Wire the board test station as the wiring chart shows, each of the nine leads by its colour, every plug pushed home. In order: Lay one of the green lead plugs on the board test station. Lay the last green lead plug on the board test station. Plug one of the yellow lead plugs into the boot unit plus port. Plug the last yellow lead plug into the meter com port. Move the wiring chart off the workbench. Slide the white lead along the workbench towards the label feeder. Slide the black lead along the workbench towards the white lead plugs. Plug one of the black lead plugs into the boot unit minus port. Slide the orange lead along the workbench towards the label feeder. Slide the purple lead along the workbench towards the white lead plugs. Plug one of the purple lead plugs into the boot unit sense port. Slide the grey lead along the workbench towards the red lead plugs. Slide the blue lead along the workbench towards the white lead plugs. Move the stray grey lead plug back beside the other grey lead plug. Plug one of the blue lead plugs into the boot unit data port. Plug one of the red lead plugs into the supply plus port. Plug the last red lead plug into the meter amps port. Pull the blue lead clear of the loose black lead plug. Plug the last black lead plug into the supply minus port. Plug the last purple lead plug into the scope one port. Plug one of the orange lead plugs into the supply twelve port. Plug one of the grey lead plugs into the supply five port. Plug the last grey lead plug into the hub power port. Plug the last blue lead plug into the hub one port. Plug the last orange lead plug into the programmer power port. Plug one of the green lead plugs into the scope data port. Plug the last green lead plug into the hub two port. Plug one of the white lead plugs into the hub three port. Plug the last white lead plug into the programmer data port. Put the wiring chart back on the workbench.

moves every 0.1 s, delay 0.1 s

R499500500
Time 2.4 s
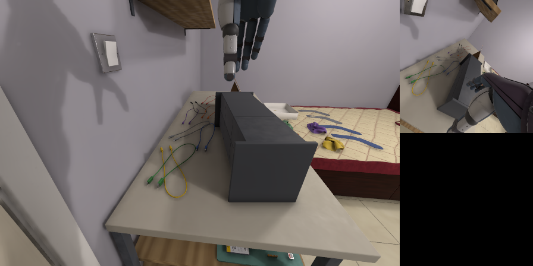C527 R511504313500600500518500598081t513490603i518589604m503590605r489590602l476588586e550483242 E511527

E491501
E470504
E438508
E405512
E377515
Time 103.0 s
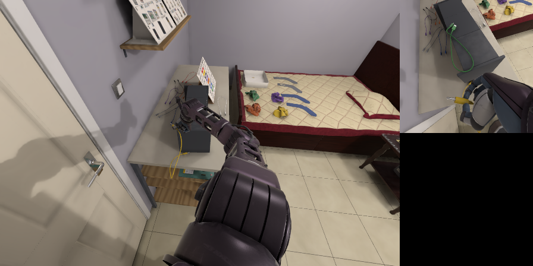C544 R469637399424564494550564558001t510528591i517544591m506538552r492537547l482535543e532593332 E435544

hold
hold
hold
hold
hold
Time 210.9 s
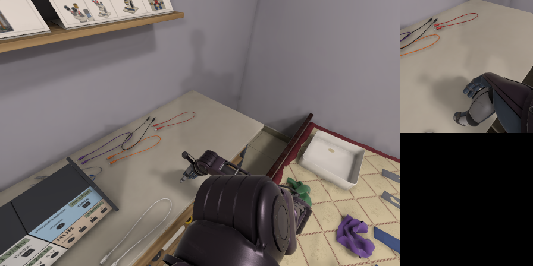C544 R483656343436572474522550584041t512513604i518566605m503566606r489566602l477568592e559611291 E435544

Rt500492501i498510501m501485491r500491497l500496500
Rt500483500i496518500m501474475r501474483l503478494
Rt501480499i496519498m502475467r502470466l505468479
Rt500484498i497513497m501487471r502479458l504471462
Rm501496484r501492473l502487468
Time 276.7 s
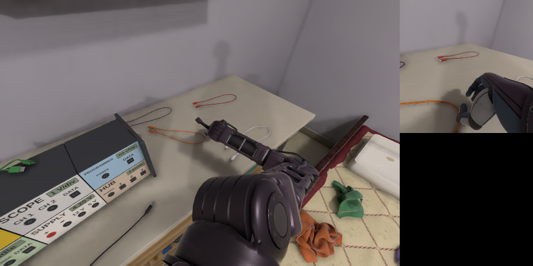C544 R508632388455584530556500583009t514524591i514555592m506537562r492534556l482533550e564595308 E435544

R490505506e493500509
R482511512e485502516
R482515512e484505514
R489516507e488507507
R495515502e492507502
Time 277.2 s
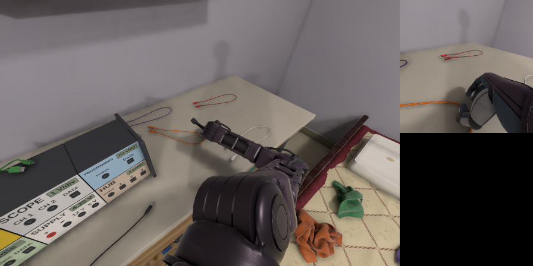C544 R503636392455584530556500583009t514524591i514555592m506537562r492534556l482533550e560596312 E435544

R498512500e495505499
R499507499e498503499
R499503499e499501500
hold
hold
Rt500504500i501495500
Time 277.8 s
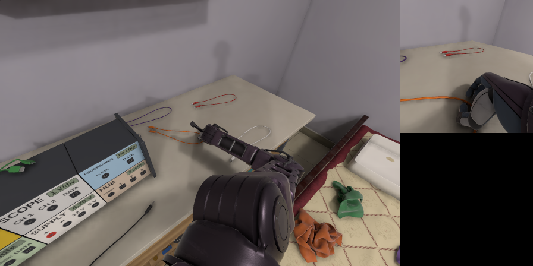C544 R502641392455584531556500583009t514524590i514555592m506537562r492534556l482533550e558598312 E435544

hold
Ri500495500
Rt500502500i500495500
Ri500495500
Rt500497500i501495500
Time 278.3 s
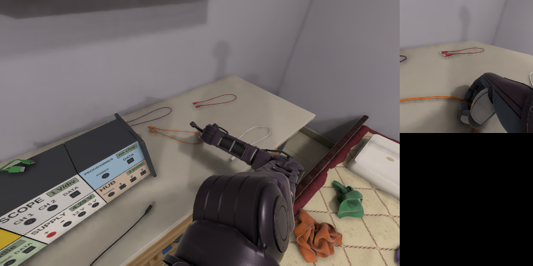C544 R502641392455584530556500583002t515528590i515548592m506537562r492534556l482533550e558598312 E435544

Ri501495500
Rt499501499i500499499
Rt500504499i500499499m500500498r500500498l500500498
Rm500500497
Rr500500497
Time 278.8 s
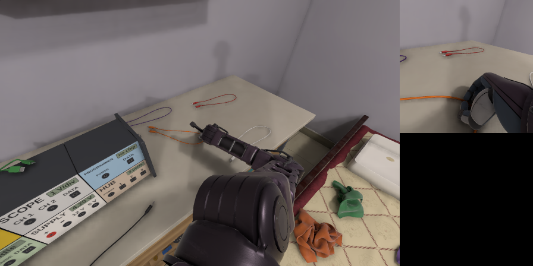C544 R502641392455584530556500583000t515530589i516544591m506537561r492534554l482533549e558598312 E435544

Rt500502500i500499500m500500497l501500498
Ri500499500r500500498
Ri500499500r500501498
Rt500501500i500498500l500501499
Rt500502500
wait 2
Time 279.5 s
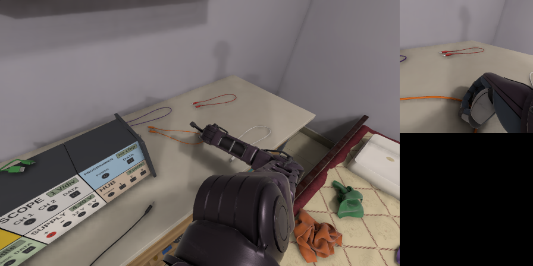C544 R502641392455584531556500583000t515531590i516542591m506537558r492535551l482534546e558598312 E435544

Rt500503499i501498499
R500501500
hold
hold
R499500499
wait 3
R500500500
R504500502500501500500
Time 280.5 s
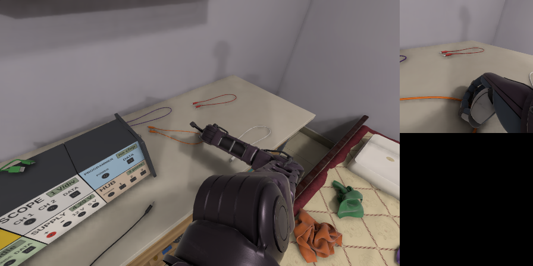C544 R502641392455584530556500583000t515532590i517542591m506537558r492535551l482534546e558598312 E435544

R509500505500502499500
R514500507500503500500
R519500509500504500500
R525500513501506500500
R530500515501507499500
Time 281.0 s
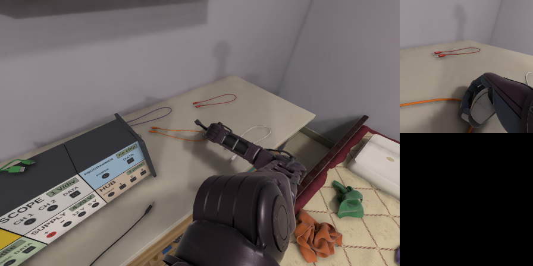C544 R510641396457584533561500579000t515532590i517542591m506537558r492535551l482534546e559598312 E435544

R532500517500507500500
R533501517500507500500
R533500517500507500500
R533500517500508499500
R533500517500508499500
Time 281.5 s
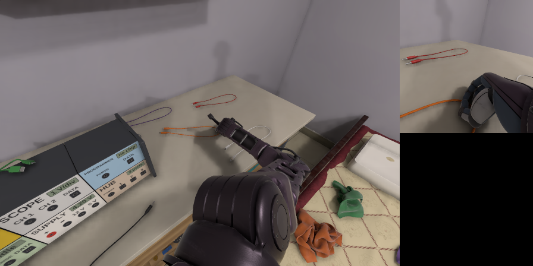C544 R525641404460584537569500572000t515532590i517542591m506537558r492535551l482534546e560596312 E435544

R532500517501508499500
R532500516501507500500
R532500517500507500500
R533500517500507499500
R532500517500507499500
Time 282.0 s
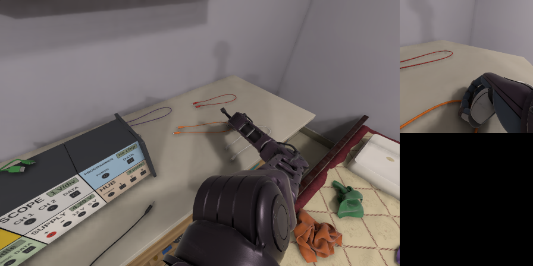C544 R541641413465584542577500563000t515532590i517542591m506537558r492535551l482534546e559594315 E435544

R533500517501508499500
R529500515501507500500
R519500509
R507500503500502500500
Ri500497498m500500499r500500499
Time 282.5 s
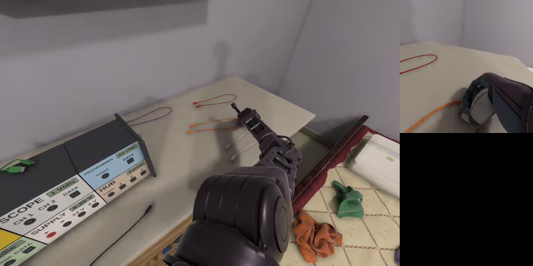C544 R555641420470584545583500556000t515532590i517542591m506537558r492535551l482534546e556591320 E435544

Rt500503499l500500499
hold
Rm500500499r500500499 B499496501
B496485504
Rt500503499 B493472507
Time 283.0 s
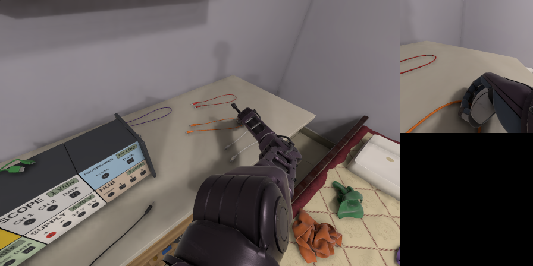C544 R555640420470584546584500555000t515532590i517542591m506537556r492535550l482534545e557591322 E435545

B490462509
Rm500500501r500500501 B489457510
B490459510
Rl500500501 B492466508
B495479505
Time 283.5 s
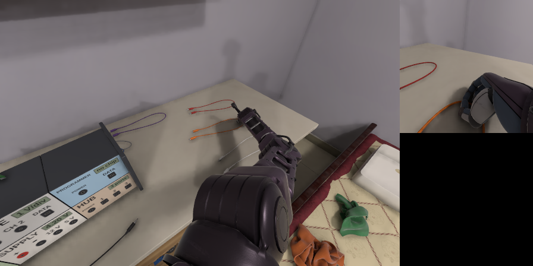C544 R554641420470584545583500555000t515531590i517542591m506537557r492535551l482534545e554591319 E435544

hold
Rl501500500
Rm500500499r500500499l501500499
hold
Ri500497499
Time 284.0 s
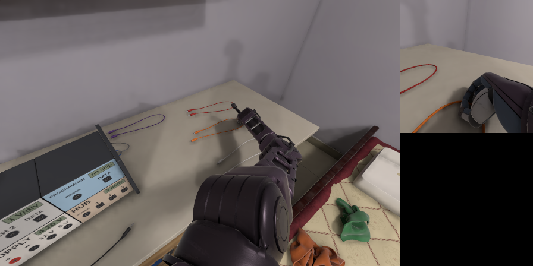C544 R555641420470584546583500555000t515532590i517543591m506537557r492535550l482534546e556591320 E435544

hold
Rm500500501l500500501
Rr500500501
hold
Ri501497498
Rt500504498r500500499l500500499
R499499499t500503498r500500499
R499498499t499500499i499502499m500500501r500500501l500500501
R499496500t499495500i498509500m500500504l500499503
